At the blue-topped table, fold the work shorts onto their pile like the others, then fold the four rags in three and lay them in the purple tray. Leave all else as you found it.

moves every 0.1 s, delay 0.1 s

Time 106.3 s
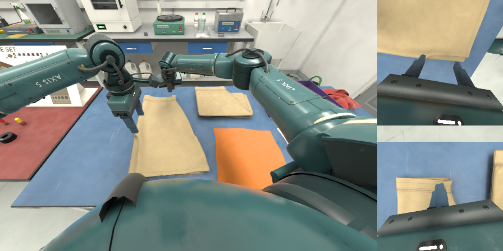C549 R472600404487588546596500527000e539540335 L454581325500600500501500400070e397536276 E478549

R492520504 L471500498
R493519503 L472500499
R495516502 L477501499
R498512501 L482501500
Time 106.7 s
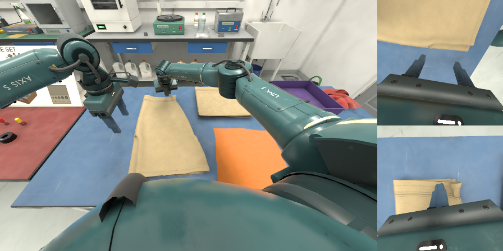C549 R468608405487588546597500526000e531546332 L441581324501600500501500400070e390537270 E478549

R500510500 L485500500500500501500
R500509500 L487500500
R500506500 L492500500
L497500500
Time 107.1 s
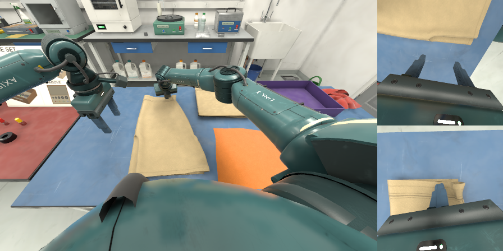C549 R467613406487588546597500526000e529549332 L434581324500600500501500400070e387537267 E478549

hold
hold
R506500500
R512500501
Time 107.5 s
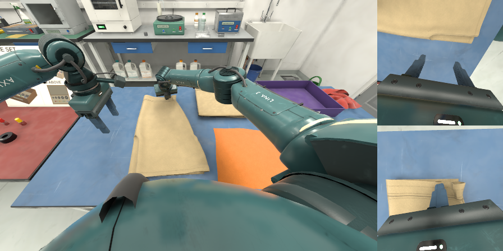C549 R468614406487588547597500526000e529549331 L433581324500600500501500400070e387537266 E478549

R515499501
R514499500
R514500500
R514500500
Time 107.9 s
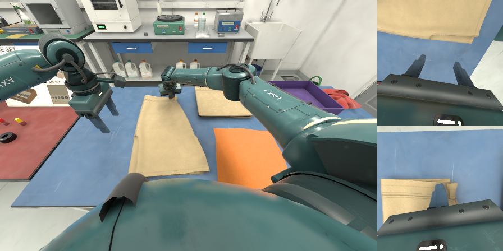C549 R473613406487587547597500526000e536548333 L433581324500600500501500400070e387537266 E478549

R513500501
R513500501
R513500500
R514499500
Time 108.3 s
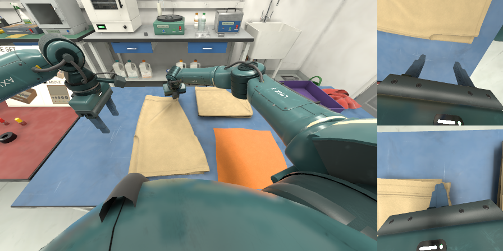C549 R479613406487587547597500526000e542547334 L433581324500600500501500400070e387537266 E478549

R514499500
R514498500
R515486497
R517473493499500500515
